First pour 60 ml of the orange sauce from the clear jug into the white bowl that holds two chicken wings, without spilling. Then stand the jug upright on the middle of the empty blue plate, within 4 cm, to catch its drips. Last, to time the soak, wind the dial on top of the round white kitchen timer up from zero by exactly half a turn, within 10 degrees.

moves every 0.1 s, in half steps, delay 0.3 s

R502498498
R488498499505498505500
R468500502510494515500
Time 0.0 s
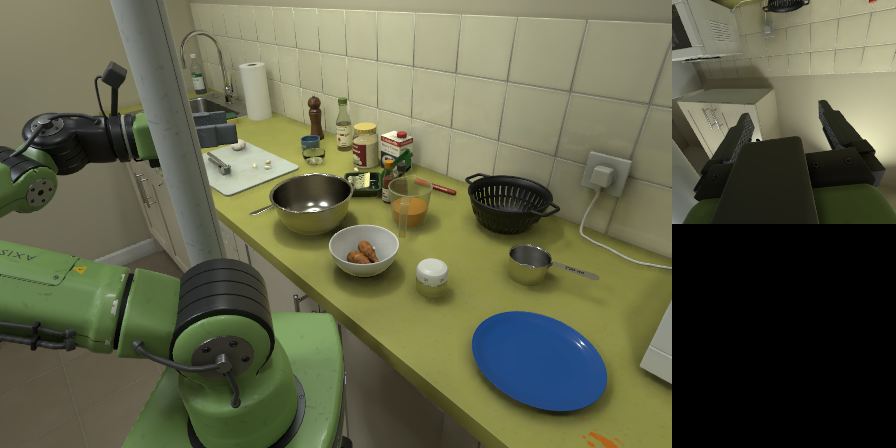C532 R456551406593507537463509592094e391547322

R435498494519492526500
R403492480531490538500
R384480446540492547500
R386466405545496553500
R407458366545504557500
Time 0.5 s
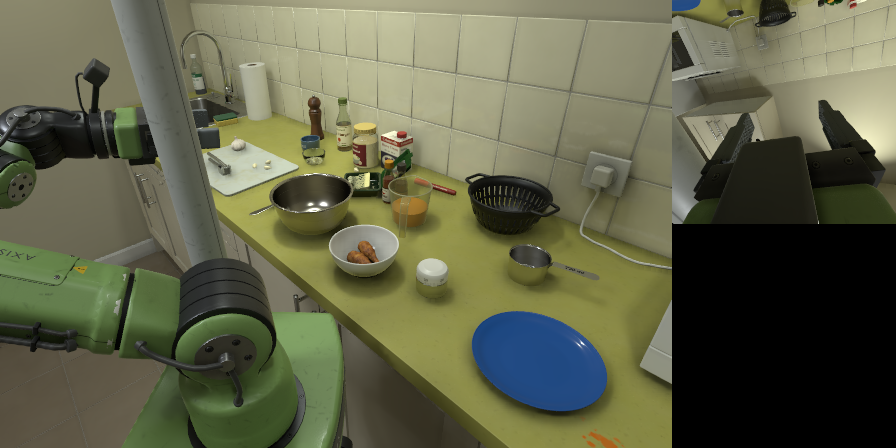C532 R443550406588517543458490590094e393544317

R436458343543508557500
R471462330539512558500
R501468327536514562500
R534474337532516567500e546534418
R564478353527516571500e544530432
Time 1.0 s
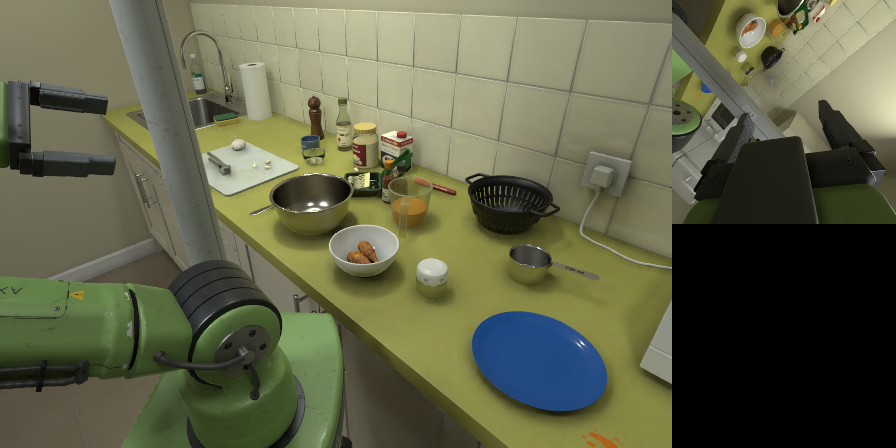C532 R422541372576539553477440577094e404544292

R598482395521518574500e552502449
R630484444513520575500e569460467
R653490499505526570500e595414486
R661502545499530559500
R657518577493532545500
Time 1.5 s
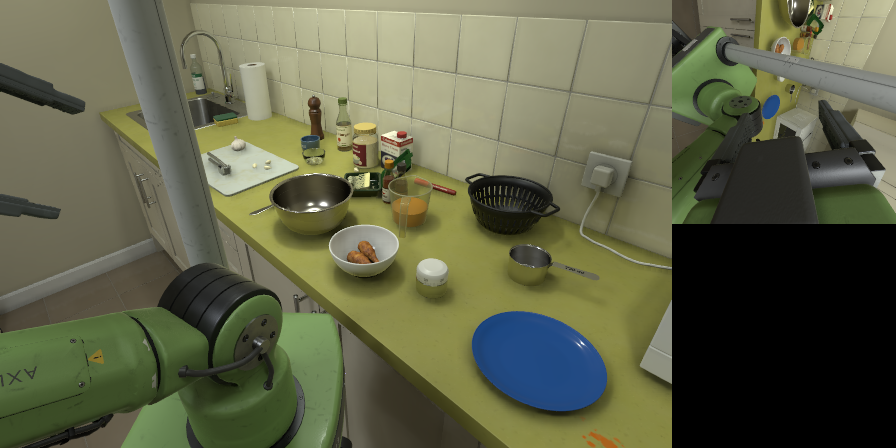C532 R440535341549567556532427560094e420545274

R647534597492534533500
R636548606491536525500
R627560611493534521500
R617570615494534519500
R607578618498534518500
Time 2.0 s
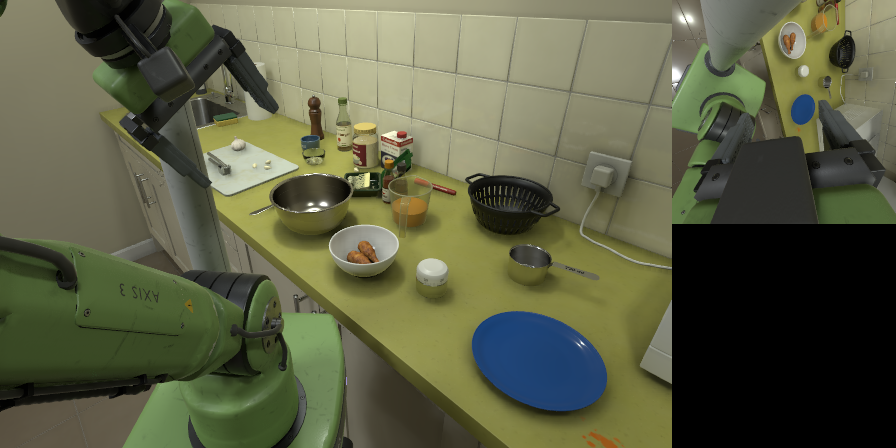C532 R478541359531585542572450548094e458516282

R596584623500536518500
R587584630504536518500
R573582632508532515500
R560582628510530515500
R550580625512528517500
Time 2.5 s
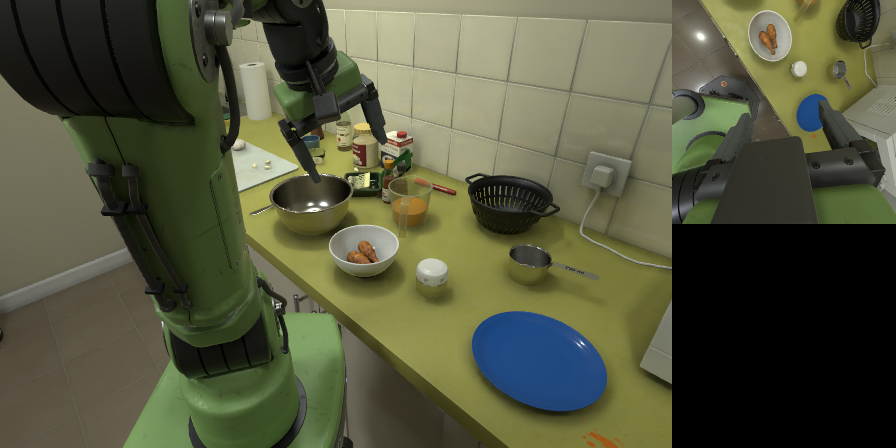C532 R505562391525592530591467524094e473502313

R546582625516526516500
R544588626518526518500
R542600628521528522500
R542608626523530523500
R542606614525528521500
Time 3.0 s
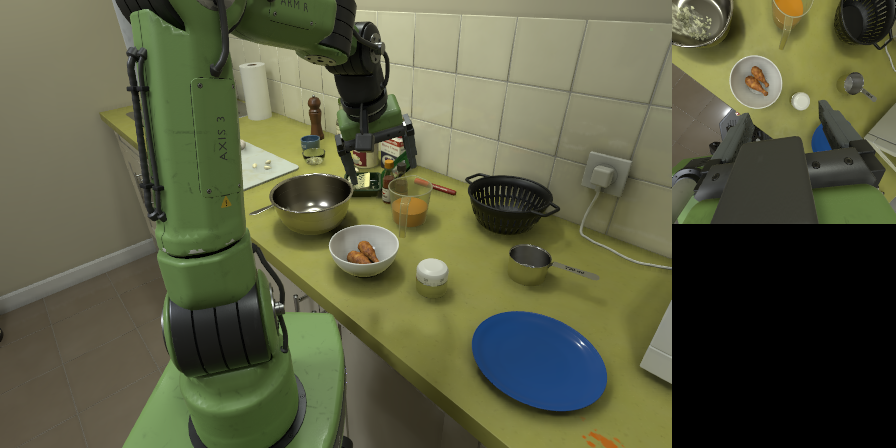C532 R518584425520592533598480498094e467504360

R540594594524524515500
R532570565519520510500
R523546539515514506500
R512520519
R504506503
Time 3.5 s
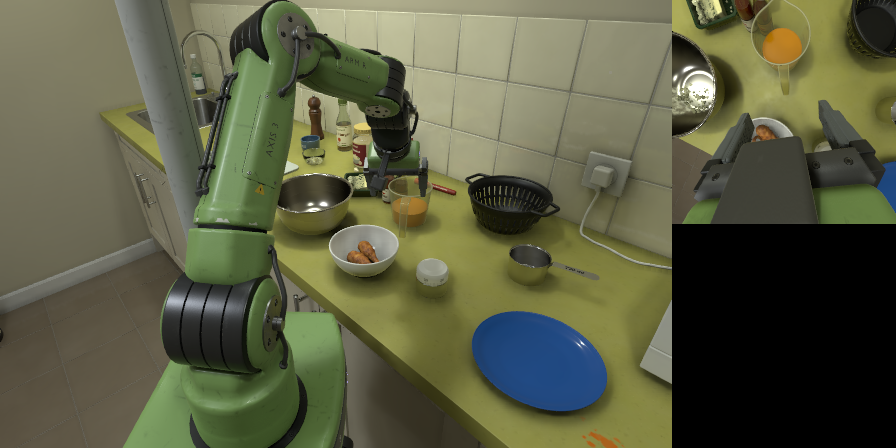C532 R528609451514588545596498473094e482523387

hold
hold
hold
hold
R498496498
R498494496
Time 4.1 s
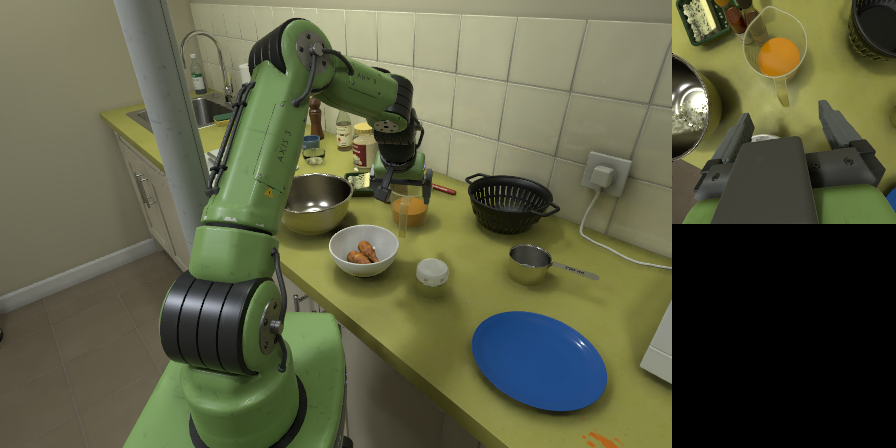C532 R530612454514587548596500471094e484526389

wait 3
R501508506
R502520516500502500460
R505538528500502500460
R508550535500502500460
R511558539
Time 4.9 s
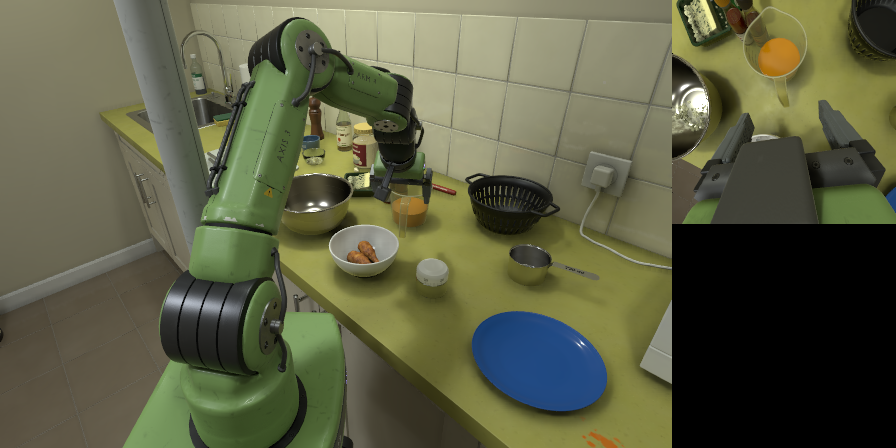C532 R530613455514587548596500471094e484528390

R511558539502502500466
R508548533
R505534524
R502524516
R501518512
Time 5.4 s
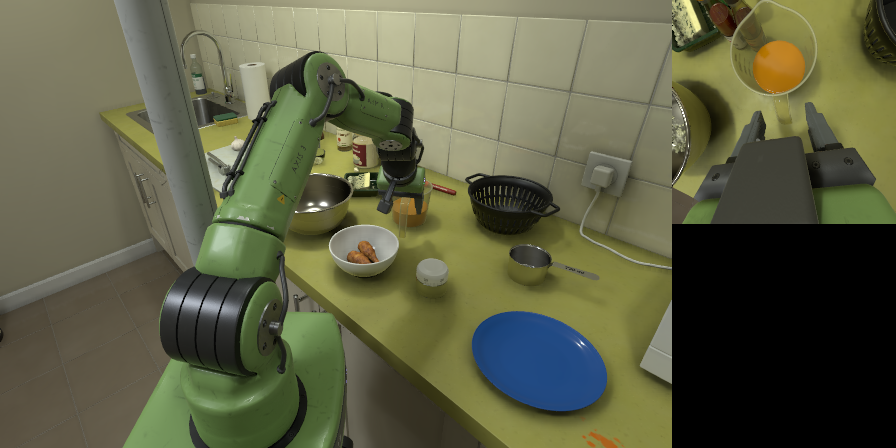C532 R533627465515587547595501469046e489541398

R501508506
hold
hold
R498496498500500500460
R498498498500500500460
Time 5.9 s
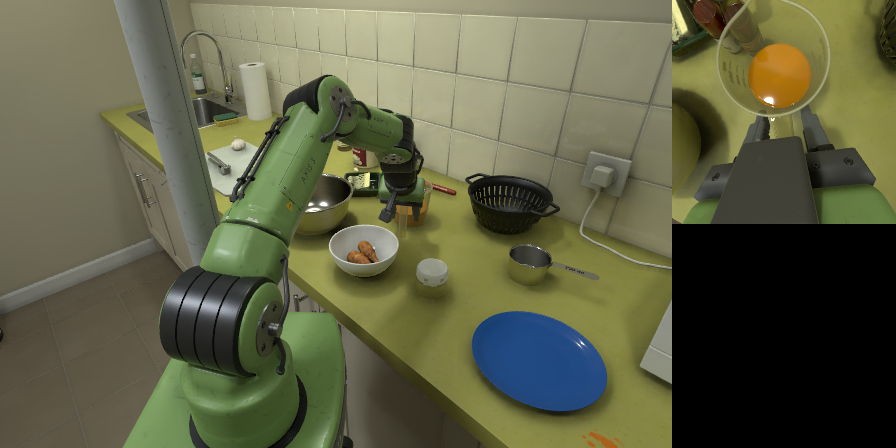C532 R534632468515587548595500469046e491546400

R498498498500500500460
R498498498500500500460
R498496498
hold
hold
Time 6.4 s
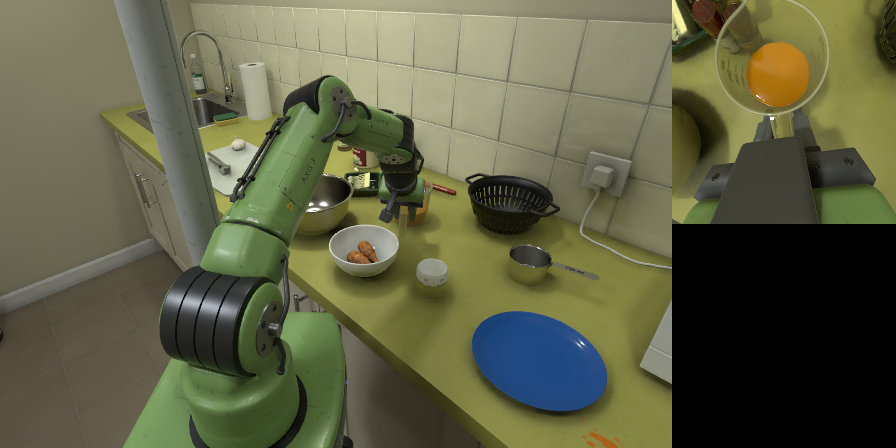C532 R534632468515587547595501469023e491546400

hold
hold
hold
R498482496
R497462494500498500500
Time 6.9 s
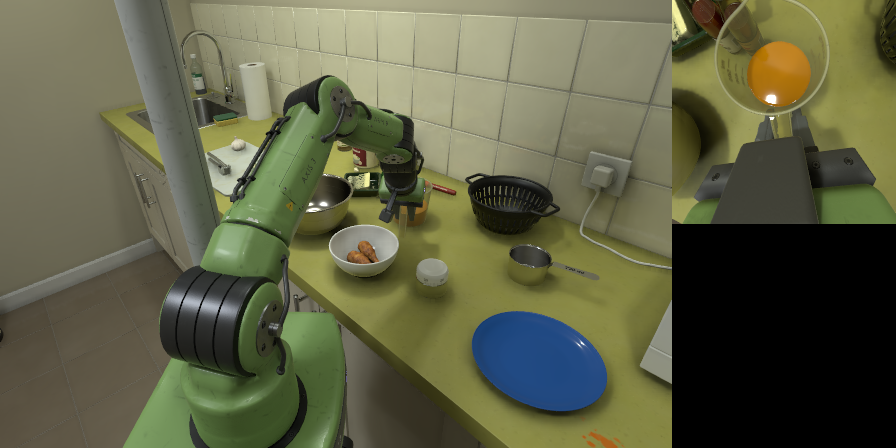C532 R534632468515587547595501469023e491546400

R498438486502496500500
R497422472502492500500
R494414448500486500500
R491418429498478500500
R491434408492472501500e496444454
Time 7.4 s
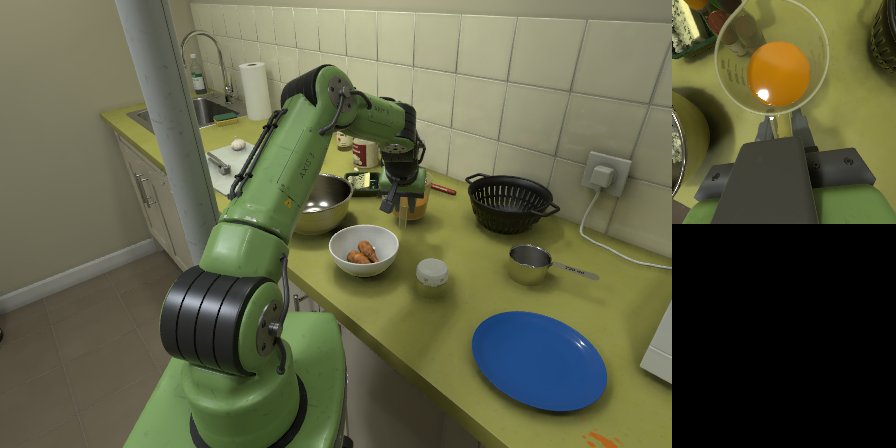C532 R534622466513587547596501472023e491538396

R489452399488468499500e499454458
R487464397484468500500
R486470401482468498500
R484474405478468499500
R483476407476468499500
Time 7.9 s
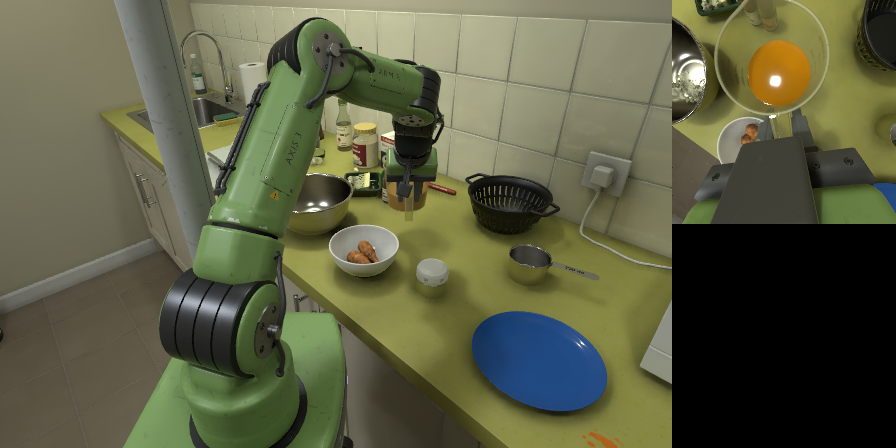C532 R532608444501591542600500496023e490524384

R483480411475470497500
R483482413477470495500
R480486418475472493500
R479488424475472491500
R479492432477474491500e458490501
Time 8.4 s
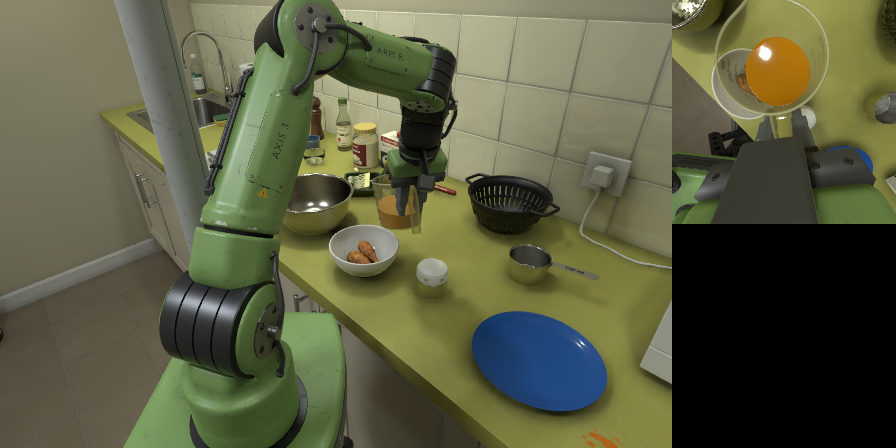C532 R528603420495598521597500524023e487517377

R482492438479478493500
R486494451483484494500
R490494467489488495500
R494496481494494499500
R497496492498498500500
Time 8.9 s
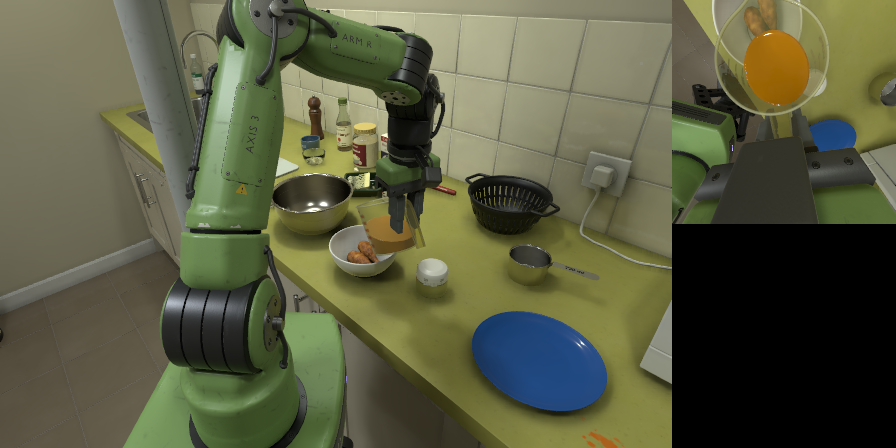C532 R524601404499600501590500543023e477513376

hold
hold
hold
hold
hold
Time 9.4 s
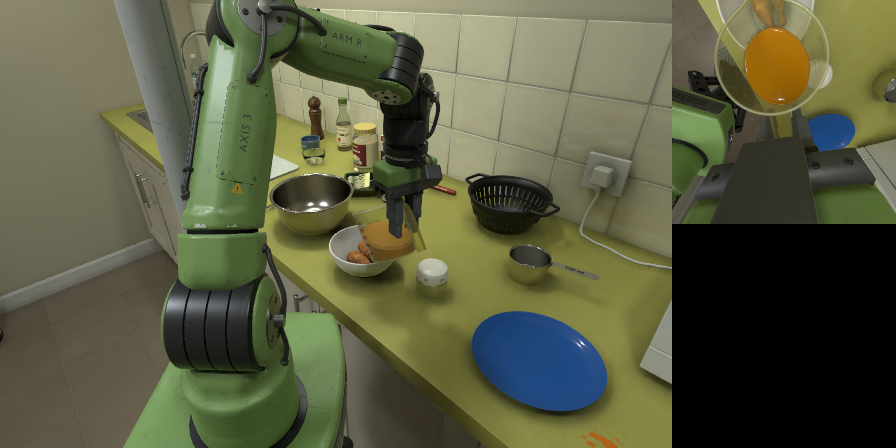C532 R523601402500600497589501546023e475513376

hold
hold
hold
hold
hold
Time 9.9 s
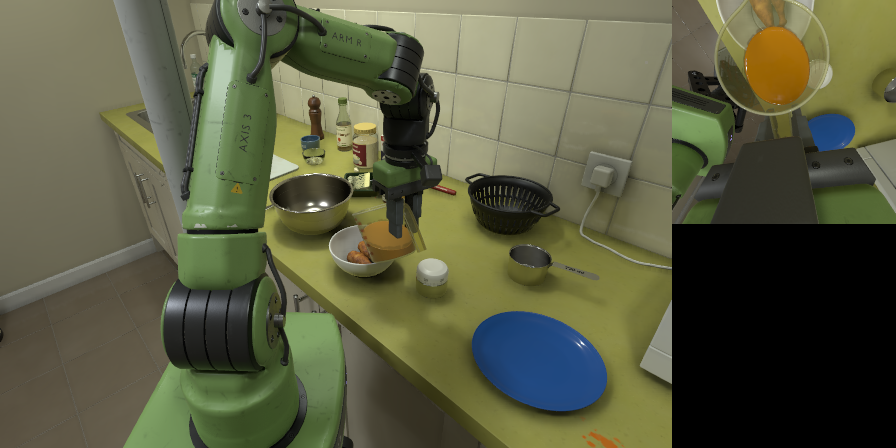C532 R523601402500600497589501546023e475513376

Re508492487
Re513486476
Re515486476
Re512492480
R498496496498500496500
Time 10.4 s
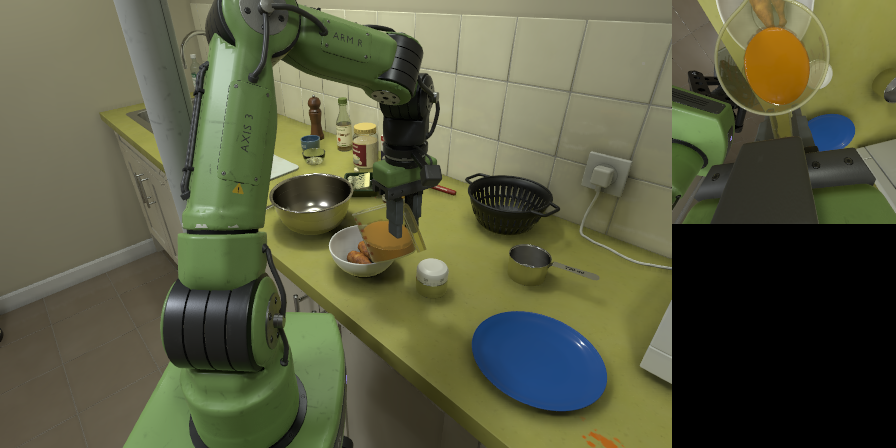C532 R523601402500600497589501546023e476512374

R500498496491500495500e496502502
R499500494485500492500
R501502494481500490500
R500502496478500489500
R498500498478500489500
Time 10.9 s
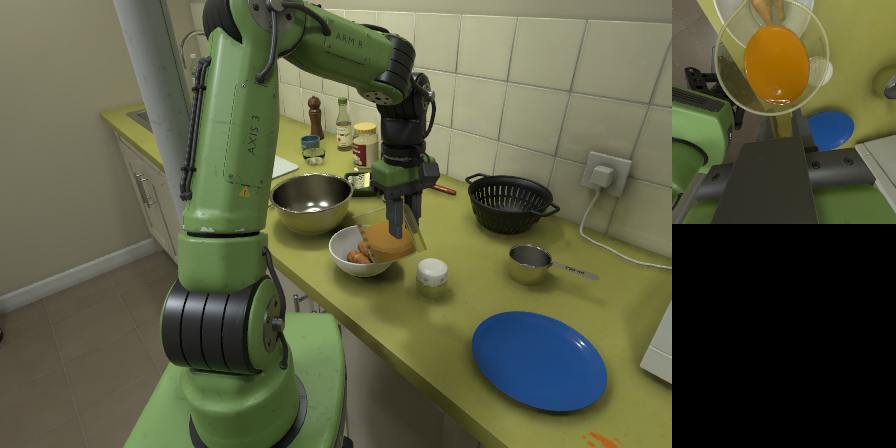C532 R524601402504600491589501545023e477511373

R494496501480500488500
R495492505483500490500
R495492505485500494500
R496492502489500495500
R496492500493500495500
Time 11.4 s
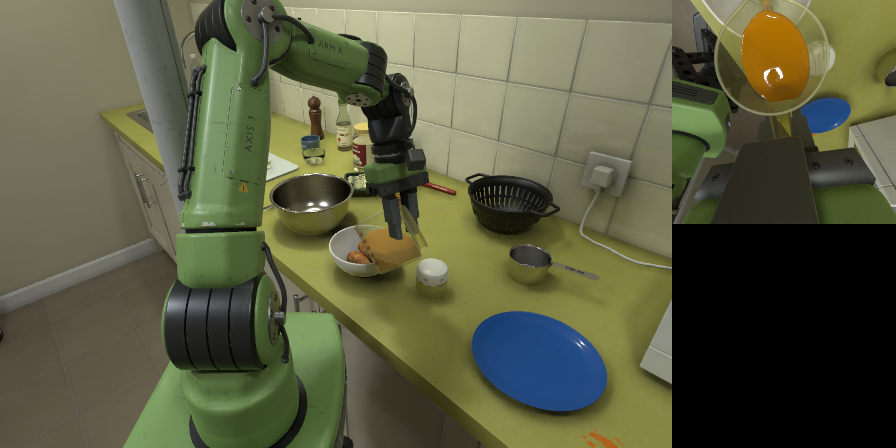C532 R523602402514595472589500545023e471516381

R496490500494500497500
R496492500496500499500
R498494500496500499500
R498494500
R498492500498500498500
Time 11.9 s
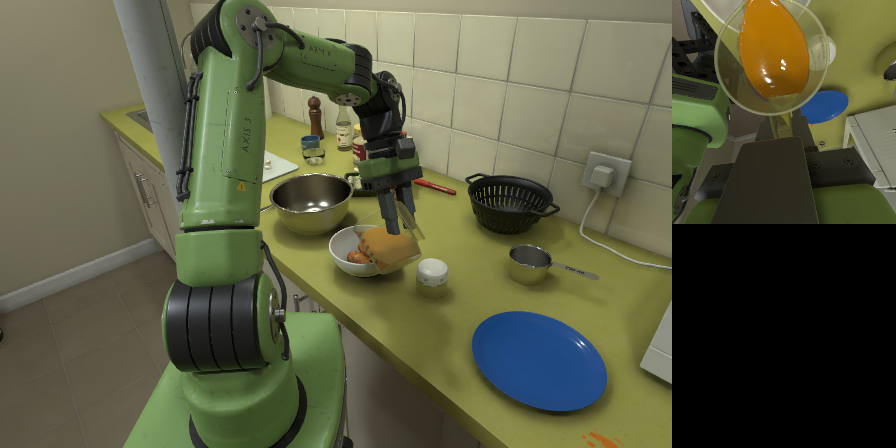C532 R523601403517592465589501545023e469519384

R498494500498500498500e500502502
R498494498498500498500e502500502
R498494498498500498500e502500502
hold
hold
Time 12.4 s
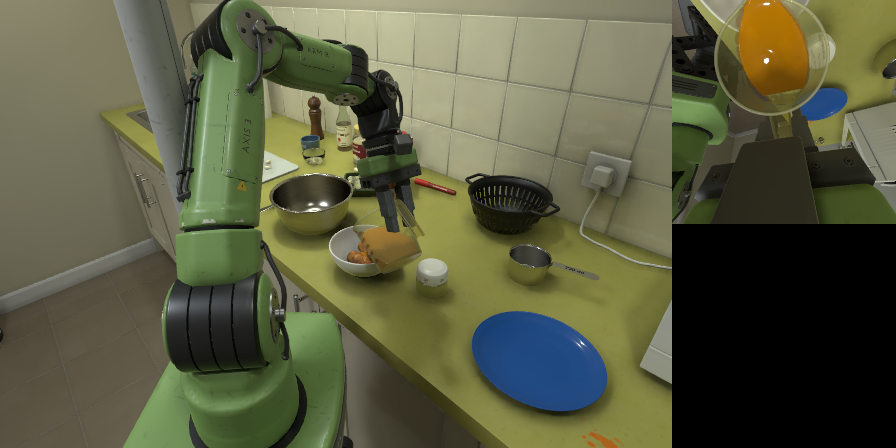C532 R523600403518591462589501545023e468519385

hold
hold
hold
hold
hold
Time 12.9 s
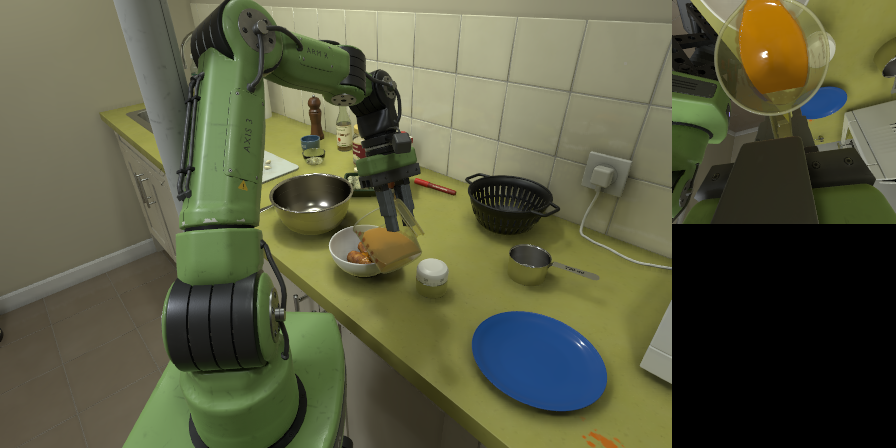C532 R522600403519590461589501545023e468519385

hold
hold
hold
hold
R500500496506500503500
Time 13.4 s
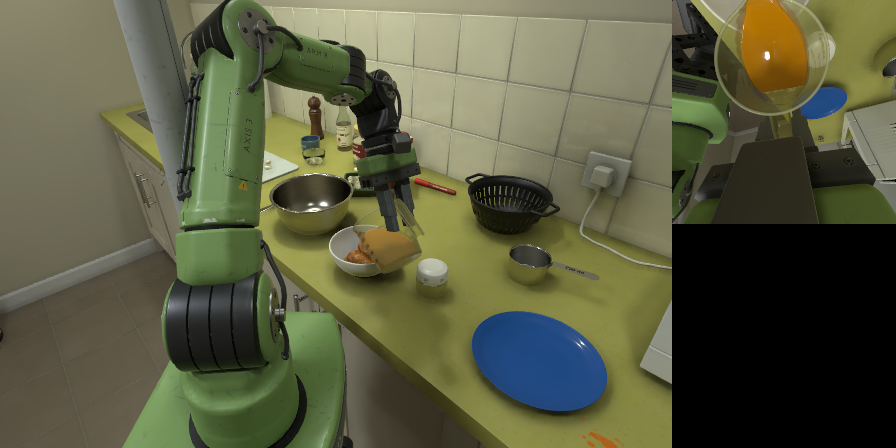C532 R523600403519590461589501545023e468519385

R501506494513500506500
R502508488519500510500
R502508488524500511500
R503500490530500514500
R500494496534500518500
